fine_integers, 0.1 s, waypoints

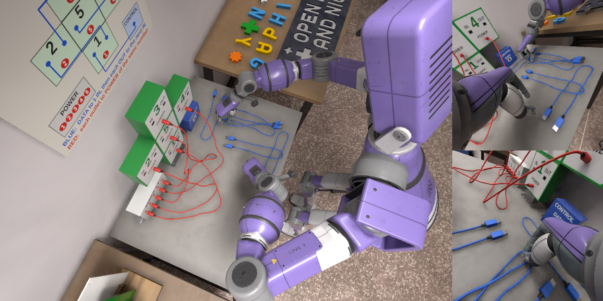R 557 -96 13, -10 10 -99, 72 70 0, 0, tips 15 39 123, 17 55 124, 7 44 69, -10 40 61. L 346 88 99, -8 -16 -98, -88 47 0, 13, tips 15 -27 125, 15 -66 125, 6 -43 75, -10 -40 66. Base. Camera 326 401 1094, 15 -32 -93, -91 -41 -1
55698,-9560,1298,-11694,-27700,-797,0,1543,3898,12254,1651,5513,12357,674,4401,6900,-988,4048,6071,34601,8752,9888,15376,-25593,1400,1263,1509,-2683,12480,1529,-6563,12524,606,-4328,7480,-984,-4014,6623,0,0,0

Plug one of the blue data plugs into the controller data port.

55708,-9564,1264,-11796,-27666,-808,0,1547,4247,12136,1633,5246,12258,674,4401,6600,-988,4148,5771,34620,8788,9892,15399,-25578,1376,1184,1506,-2633,12451,1448,-6613,12495,656,-4321,7415,-982,-3998,6667,1,-20,-4
